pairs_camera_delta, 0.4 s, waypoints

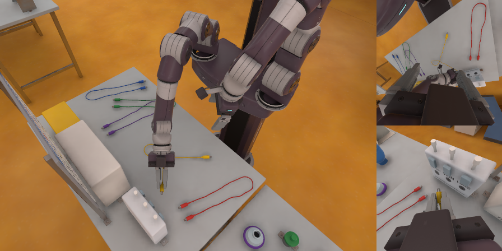R -99 222 889, -1 100 9, -100 -1 -1, 14. L 89 -41 779, -23 42 88, 5 90 -43, 94. Base. Camera 966, 2 -59 -80

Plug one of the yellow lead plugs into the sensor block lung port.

R: position x=-17 y=+2 z=+1 rotation rx=-0.7 ry=+14.3 rz=+20.3 grip=-13 | L: position x=+0 y=-1 z=+0 rotation rx=-0.1 ry=-0.1 rz=+0.0 | base forward=+0 left=+0 turn_left=+0.0
